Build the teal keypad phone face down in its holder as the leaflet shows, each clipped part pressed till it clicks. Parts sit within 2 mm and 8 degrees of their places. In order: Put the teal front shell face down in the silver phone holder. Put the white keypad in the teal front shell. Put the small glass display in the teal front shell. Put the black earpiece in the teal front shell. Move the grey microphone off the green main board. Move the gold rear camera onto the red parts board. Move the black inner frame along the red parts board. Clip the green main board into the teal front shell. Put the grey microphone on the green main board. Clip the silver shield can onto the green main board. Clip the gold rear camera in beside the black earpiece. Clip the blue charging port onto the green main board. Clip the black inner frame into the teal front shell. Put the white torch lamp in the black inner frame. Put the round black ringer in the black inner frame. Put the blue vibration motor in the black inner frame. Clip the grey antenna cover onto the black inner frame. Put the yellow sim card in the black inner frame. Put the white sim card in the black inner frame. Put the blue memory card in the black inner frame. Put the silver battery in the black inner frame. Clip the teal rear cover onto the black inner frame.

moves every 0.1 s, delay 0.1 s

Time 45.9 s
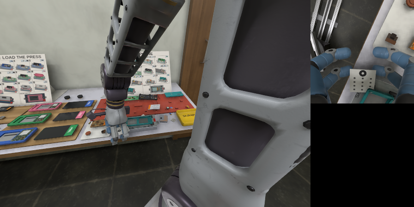C534 R462590324483598488442500582038t518473631i518527631m482527631r482474631e526473278 E459534

R498500502
hold
hold
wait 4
R501498498
R502495497
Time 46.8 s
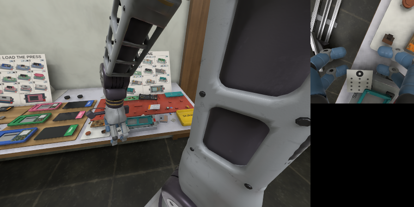C534 R462590325483598488442500582052t518466634i518534634m482534634r482466634e525473279 E459534

R501490497
R500486499
R500482500
R501481501
R503484503500501500500
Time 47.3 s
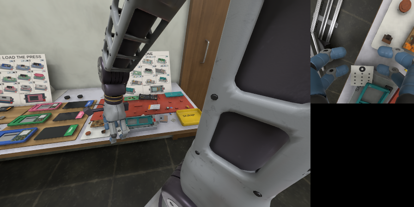C534 R462585324483598488442500582052t518466634i518534634m482534634r482466634e529473275 E459534

R507489505500503499500t500501499i500500499m500499499r500501499
R515494511501507497500
R525497519502512495500
R536499527503518493500
R542500531504522491500
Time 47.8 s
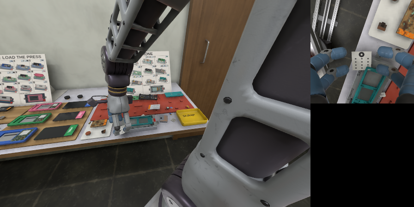C534 R468580329485598491450501587051t518467633i518534633m482533633r482467633e532473272 E459534

R540502530503521491500
R533504525502517492500
R523508517501512494500
R513510510501507496500
R505508504
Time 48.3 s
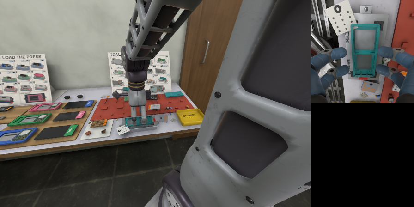C534 R486581342496600497479502598051t518467633i518534633m482533633r482467633e530473273 E459534

hold
R500501500
hold
hold
R500501500
R500503500
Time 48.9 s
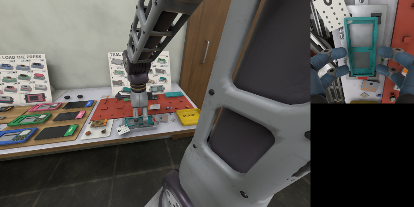C534 R487583343497600498482501598051t518467633i518534633m482533633r482467633e530473274 E459534

R500505500
R500506500501499500500
R500507500
R500506500t500501498i500498498m500499498r500501498
R500505500t500502500i500496499m500496499r500503499
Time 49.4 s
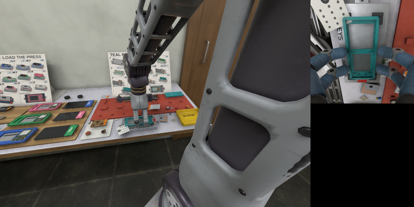C534 R487586343498600499481501598051t518467633i518534633m482533633r482467633e529473275 E459534

Rt500500499i500499499m500499499r500501499
Rt500501500i500497499m500497499r500503499
Rt500503500i500494499m500495499r500506499
hold
Ri500495499
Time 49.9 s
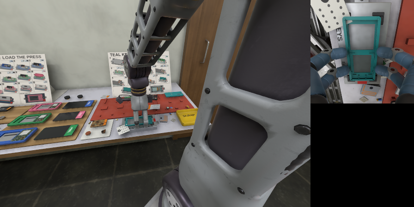C534 R487587343498600499481501598047t518468632i518531631m482531631r482468631e529473276 E459534

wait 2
R499500500
R499498500
R500494500
R500491501t500503499i500495499m500495499
R500493500t500504498i500494498m500494498r500506498
